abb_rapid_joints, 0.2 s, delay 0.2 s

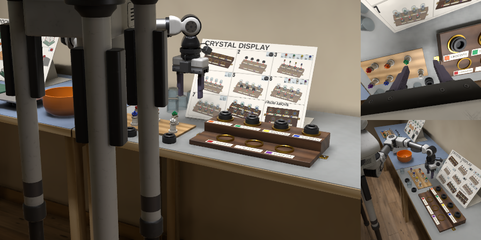R joints -42 96 86 115 83 90 122, 666 -122 923, 0 -1 -100, -27 -96 1, 62. Torso joints 614. Base. Camera -992 -513 1355, 93 24 -29, 25 -97 0
MoveAbsJ [-42.3,96.3,86.1,115.2,82.7,90.3,122.2], vmax, fine, tool0;
g_MoveTo 61.9;
Set_torso [614.0];
Set_base [0.0,0.0,0.0];

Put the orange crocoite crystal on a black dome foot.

MoveAbsJ [-54.1,95.1,86.7,114.4,84.0,90.6,134.9], vmax, fine, tool0;
Set_base [0.0,0.1,0.0];
